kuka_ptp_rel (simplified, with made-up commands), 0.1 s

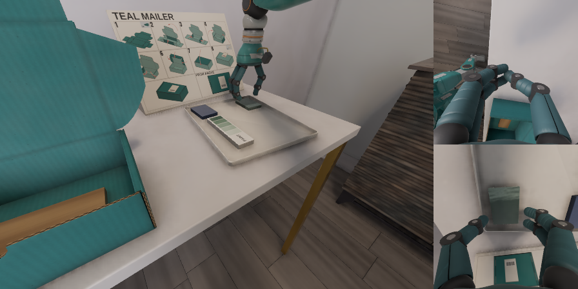R joints 80 52 -72 34 94 -79 -90, 601 -447 43, -1 1 -100, 6 100 1, 60, tips 0 -39 146, 12 39 146, -12 38 146. L joints 65 98 -62 119 95 -76 -135, 367 390 123, -1 0 -100, 99 12 -1, 0, tips 0 5 144, 12 -4 146, -12 -3 146. Torso joints 471. Base. Head -33 36. Camera 181 -48 238, 68 -45 -58, -55 -83 0

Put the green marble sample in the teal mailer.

R: PTP_REL {A1 -0.39, A2 -0.90, A3 0.14, A4 -1.46, A5 -0.09, A6 0.48, A7 -0.75}
R: GRIP(60.9)
L: PTP_REL {A1 0.02, A2 -0.08, A3 -0.01, A4 -0.07, A5 -0.01, A6 -0.04, A7 0.00}
